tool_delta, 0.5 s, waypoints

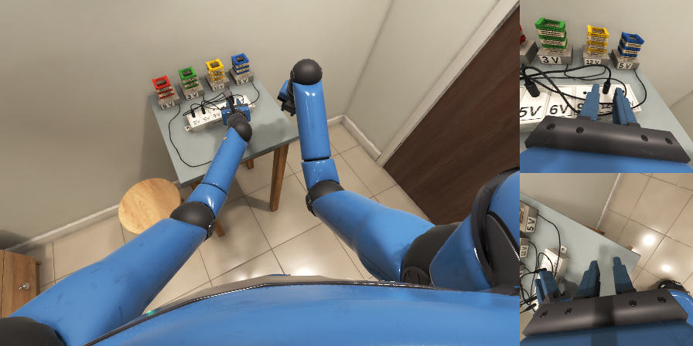R 101 595 608, -7 91 40, 87 25 -42, 26. L -100 640 681, -18 35 92, 98 -2 20, 26. Camera 1501, 0 86 51, 100 0 0

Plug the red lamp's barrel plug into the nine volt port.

R500500499 L503495451520476451500
